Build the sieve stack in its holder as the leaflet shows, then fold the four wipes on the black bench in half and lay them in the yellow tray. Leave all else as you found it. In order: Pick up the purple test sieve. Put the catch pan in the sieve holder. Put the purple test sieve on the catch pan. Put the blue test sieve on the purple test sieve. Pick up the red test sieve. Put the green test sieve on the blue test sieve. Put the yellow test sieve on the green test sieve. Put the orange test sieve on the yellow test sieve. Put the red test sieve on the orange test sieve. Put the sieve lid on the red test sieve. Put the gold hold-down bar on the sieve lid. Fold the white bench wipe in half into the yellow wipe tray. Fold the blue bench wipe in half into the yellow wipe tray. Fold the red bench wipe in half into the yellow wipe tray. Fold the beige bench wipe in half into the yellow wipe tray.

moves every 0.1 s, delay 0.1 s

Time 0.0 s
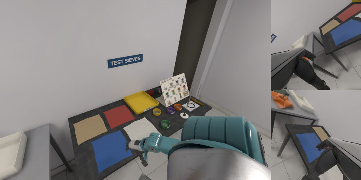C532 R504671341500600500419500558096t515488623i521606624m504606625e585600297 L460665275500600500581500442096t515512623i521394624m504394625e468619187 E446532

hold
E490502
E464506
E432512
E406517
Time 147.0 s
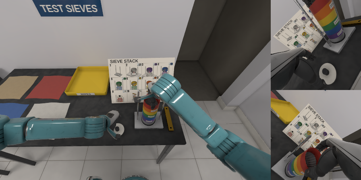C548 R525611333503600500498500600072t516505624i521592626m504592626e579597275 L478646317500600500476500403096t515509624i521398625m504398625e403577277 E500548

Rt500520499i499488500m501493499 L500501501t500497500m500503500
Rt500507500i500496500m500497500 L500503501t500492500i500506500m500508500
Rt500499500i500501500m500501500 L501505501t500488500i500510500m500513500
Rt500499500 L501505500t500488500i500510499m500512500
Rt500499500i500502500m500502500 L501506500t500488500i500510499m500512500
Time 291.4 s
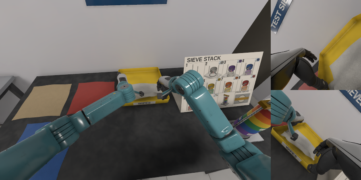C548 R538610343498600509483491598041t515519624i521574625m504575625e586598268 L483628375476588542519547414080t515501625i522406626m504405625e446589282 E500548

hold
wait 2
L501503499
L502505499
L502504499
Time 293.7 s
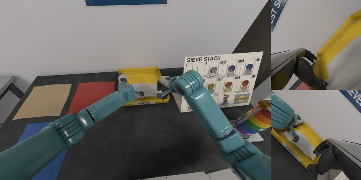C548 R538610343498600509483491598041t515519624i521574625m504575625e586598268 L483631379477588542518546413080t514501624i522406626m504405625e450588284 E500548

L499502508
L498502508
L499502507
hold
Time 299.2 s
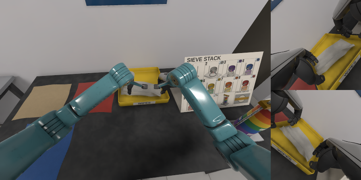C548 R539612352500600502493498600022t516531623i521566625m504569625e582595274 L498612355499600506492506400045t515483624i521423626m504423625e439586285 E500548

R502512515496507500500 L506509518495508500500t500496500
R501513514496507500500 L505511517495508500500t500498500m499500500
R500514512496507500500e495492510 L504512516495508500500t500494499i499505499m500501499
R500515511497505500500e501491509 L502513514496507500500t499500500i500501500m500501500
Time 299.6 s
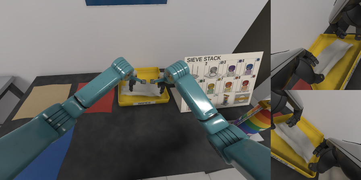C548 R540618358499600495503505600032t515523624i521571626m504571625e578593278 L501617362499600498480498402038t516480624i521427626m504427625e444581289 E500548

R501517510e500495505 L500514512497506501500t500497500i500503500m500502500
R500519508e497500501 L500518510498503501500t500501500i500498500m500500501
R499519506e496502499 L499520509499501500500
R499518503e498503498 L499521506t500501500
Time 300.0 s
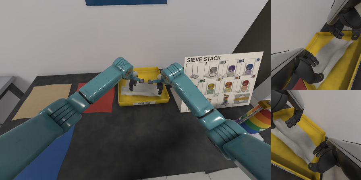C548 R540625362499600493506507600033t515523624i521571626m504571625e577591281 L501624367497600493474493404035t515478624i521429625m504428625e448578291 E500548

R500516501 L500519503
R500514500 L500517501
R500512500 L500515500
R500510500 L500513500
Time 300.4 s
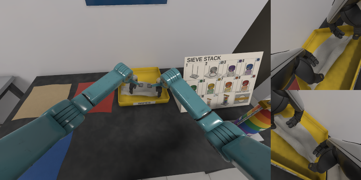C548 R539632362499600493506507600033t515523624i521571626m504571625e576592280 L501631368498600493473493404036t515479624i521428625m504427626e450579291 E500548

R500509500 L500511500
R500506500 L500507500
hold
hold
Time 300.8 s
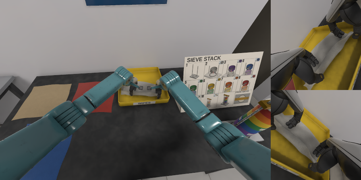C548 R540635362499600493506507600033t515523624i521571626m504571625e576593279 L501635368498600494473493404036t515479624i521428625m504427626e452580290 E500548

hold
R500500500502500500500t500506500i500494500m500495500 L499500499501500500500t500496500i500504500m500506499
R500501499504500499500 L499501499
R500502499505500499500t500506500i500494500m500495500 L500502498501500499500t500496500i500504500
R500502499504501500500t500505500i500494500m500495500 L500502498t500497500i500504500m500505500
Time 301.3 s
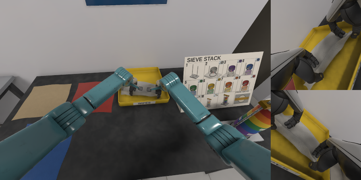C548 R539635362500600497506503600023t515528625i521566626m504567625e576593278 L501635368498600495473494404029t515476624i521431625m504432625e451580289 E500548

Rt500504500i500494500m500495500 Lt500497500i500504500
R500500500501500500500t500504500i500494500m500495500 L500500500t500497500i500504500m500504500
Rt500505500i500494500m500495500 Lt500497500i500505500m500505500
Rt500505500i500494500m500495500 Lt500497500i500505500
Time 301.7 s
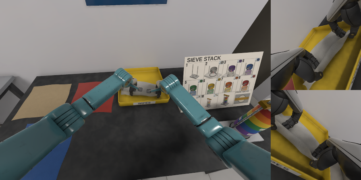C548 R540636362500600500507500600012t515533625i521559626m504561625e577595276 L501636367499600495473495404021t515473624i521436625m504437625e450581289 E500548

Rt500505500i500493500m500495500 Lt500496500i500505500m500504500
Rt500505500i500493499m500495500 Li500505500m500505500
Rt500505500i500493498m500495500 Lt500496500i500505500
Rt500506500i500494498m500495500 Lt500496500i500505500m500505500
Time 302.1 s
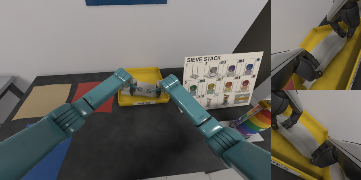C548 R540636362500600500507500600000t515538625i521552626m504555626e577595276 L501636367499600495473495404011t516469624i521442625m504443625e450581289 E500548

Rt500508499m500494499 Li500505500m500505500
Rt501503499i499499500m500494499 Lt499496500i500505500m500505500
Rt501507498i499497499m500497499 Lt499496500i500506499m500505500
Rt501511497i499493498m500496498 Lt500496500i500506499m500505500
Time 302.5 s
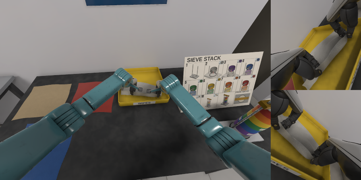C548 R540636362500600500507500600000t514538626i521552626m504552627e577595276 L501636367499600495473495404002t515465624i521447626m504449625e450581289 E500548

Rt502515495i499491497m500496497 Lt500495500
Lt500493500i500504499
Rt502515495 Lt500495499
Lt501490497i499507498m500505498
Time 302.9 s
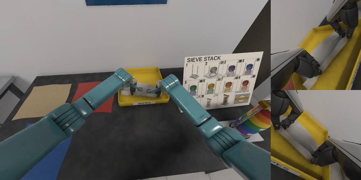C548 R540636362500600500507500600000t514539625i521551626m504551626e577595276 L501636367499600495473495404000t515464626i522449626m504451626e450581289 E500548

Lt501486495i499510496m500506497
Lt501485495
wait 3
R500495501 L500496500501500500500
R500490501501499500500 L500491500502499500500
R500486502 L499487500503499499500
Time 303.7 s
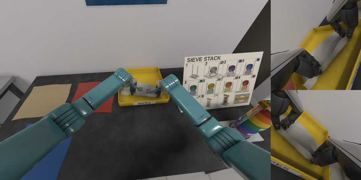C548 R539635362500600500507500600000t514539626i521551626m504551626e577594276 L501635367499600496473495404000t515464625i523450625m503452626e450581289 E500548

R500485503501498500500 L499486500503498499500
R500482505501498500500 L499484501504498499500
R500480506502498500500 L499482502504498499500
R500478507504497500500 L499479503505497499500
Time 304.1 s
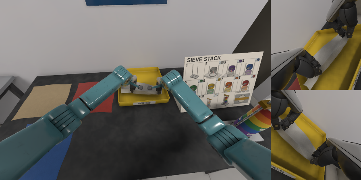C548 R540628364500600502504498600000t514539626i521551626m504551625e578593278 L501629368500600501476501403000t515464625i523450625m503452626e447582288 E500548

R500476509506495500500 L499477504506496499500e493497502
R500474512507495500500 L499475505506495499500
R500474515506495500500 L498474507506495499500
R499475516506495500500 L498474508506495498500
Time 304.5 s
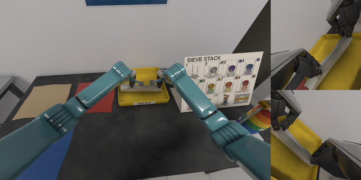C548 R539618368500600510498490600000t514539626i521551626m504551625e579591280 L500619370501600509481509402000t515464625i523450625m503452626e444581289 E500548

R499476517507495500500 L498475509507495499500
R499479517507495500500 L498477510507495499500
R499481517507496501500 L498480511506495499500
R499483517506496501500 L498483511506496500500
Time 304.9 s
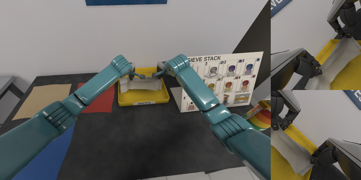C548 R539608376498598519491481598000t514538626i521551626m504551625e580586284 L499608374502598519489519402000t515464625i523450626m503452626e444580290 E500548

R499486516505497501500 L498485512506497500500
R498488514505497501500 L498488511505497500500
R499490512504498500500 L498490510504497500500
R499491512504498500500 L499490509504498500500
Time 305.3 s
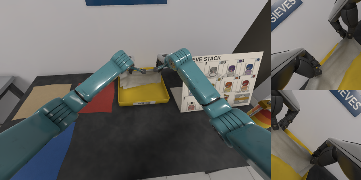C548 R538601383496596527486473595000t514538626i521551626m504551625e579583287 L498602379501596527494527404000t515464625i523450626m503452626e446577292 E500548

R499493510 L499492508503499500500
R500497505502499500500 L499496505502499500500
R500498502
hold
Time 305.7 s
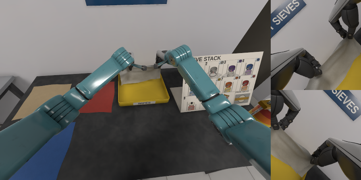C548 R537598387495595530484469594000t514538626i521551626m504551625e578581289 L498598382500595531496531405000t515464625i523450626m503452626e447576293 E500548

hold
hold
hold
hold
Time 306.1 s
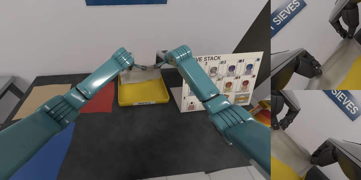C548 R538598387495595531484469594000t514538626i521551626m504551625e578581289 L498599382500595531497531405000t515464625i523450626m503452626e447576293 E500548

hold
hold
R501500506501500501500 L500500506501500500500
R501500513503500501500 L501500513503500499500
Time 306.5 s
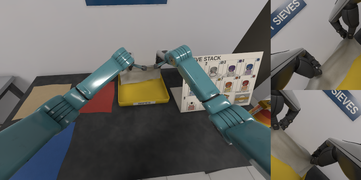C548 R538598387495595531484469594000t514538626i521551626m504551625e578581289 L498599383500595531497531405000t515464625i523450626m503452626e447576293 E500548

R501500516503500501500 L501500516504500499500
R501501515503500500500 L501499515504500500500
R501500515504500500500 L500499514504500500500
R500500515505500501500 L500500515504500500500
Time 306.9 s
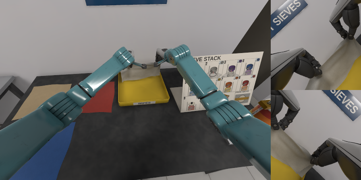C548 R538598394494593535484464592000t514539626i521551626m504551625e576579291 L498598389501593536497536407000t515464625i523450626m503452626e449574294 E500548

R500500515504500501500 L499500516504500500500
R500501516504500501500 L499501516504500500500
R499505517504500500500 L499505517504500499500e506488505
R498509518504500500500 L498508517504500499500e507485506
